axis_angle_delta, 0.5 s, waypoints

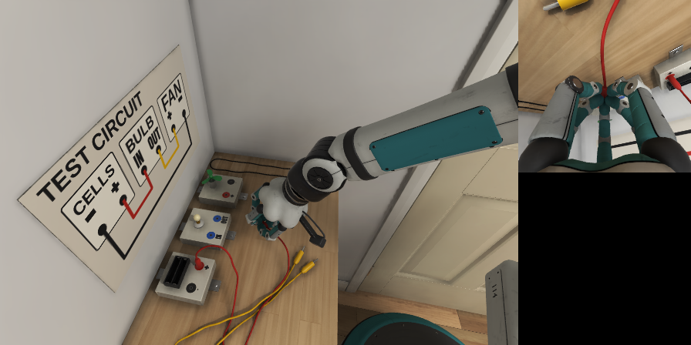R 628 13 928, 46 3 -89, 85 27 45, 11, tips 0 -18 145, 15 -3 143, 5 7 140, -9 12 144, -8 -3 140. Camera 464 326 1452, 33 -61 -72, -88 -47 -1

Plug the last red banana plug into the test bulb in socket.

position: 3.6 4.5 0.0; rotation: -0.29 -0.10 0.95 29.4; gripper: 0.0; thumb: 0.0 1.3 -0.8; index: -1.7 -0.5 -0.9; middle: -0.2 -0.5 -0.3; ring: 0.6 -0.9 -0.7; little: 0.6 0.2 -0.3
